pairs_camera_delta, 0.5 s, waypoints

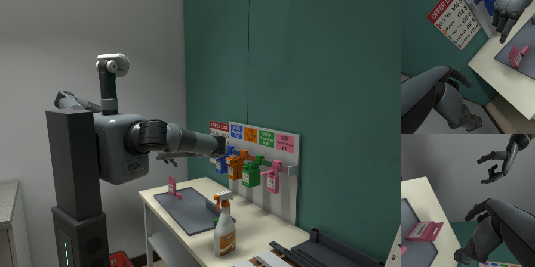R -168 172 1599, 42 73 54, -60 -22 77, 43, tips 17 6 124, 27 86 125, 6 44 75, -13 40 67. L -368 112 1741, -1 96 27, -95 8 -31, 43, tips 16 -6 124, 27 -87 125, 6 -44 75, -13 -40 66. Base. Camera 667, -2 -98 -18

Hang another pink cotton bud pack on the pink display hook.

R: position x=-9 y=+76 z=+21 rotation rx=+0.9 ry=-0.4 rz=-0.7 thumb thumb_x=+0 thumb_y=+0 thumb_z=+0 index index_x=+0 index_y=+0 index_z=+0 middle middle_x=+0 middle_y=+0 middle_z=-1 ring ring_x=+0 ring_y=+0 ring_z=+0 | L: position x=+0 y=+0 z=+0 grip=+1 thumb thumb_x=+0 thumb_y=+0 thumb_z=+0 index index_x=+0 index_y=+0 index_z=+0 middle middle_x=+0 middle_y=+0 middle_z=+0 ring ring_x=+0 ring_y=+0 ring_z=+0 | base forward=+0 left=+0 turn_left=+0.0
